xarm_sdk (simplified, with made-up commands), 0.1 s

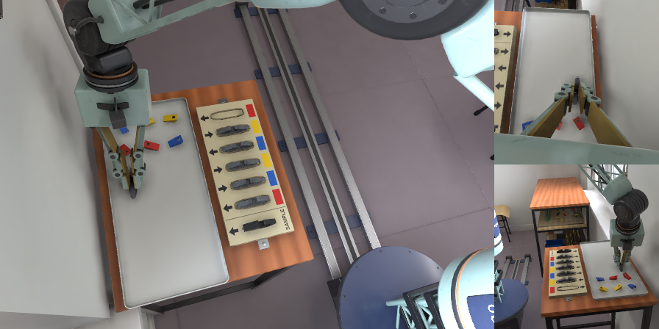R 804 -497 37, 7 42 -91, 99 -15 1, 10. Base. Camera 729 -169 805, -22 -36 -91, -96 26 13
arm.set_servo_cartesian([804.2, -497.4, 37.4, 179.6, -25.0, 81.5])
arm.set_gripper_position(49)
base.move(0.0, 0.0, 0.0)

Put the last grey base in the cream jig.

arm.set_servo_cartesian([804.1, -497.4, 41.4, 179.6, -25.0, 81.5])
arm.set_gripper_position(2)
base.move(0.0, -0.2, 0.0)
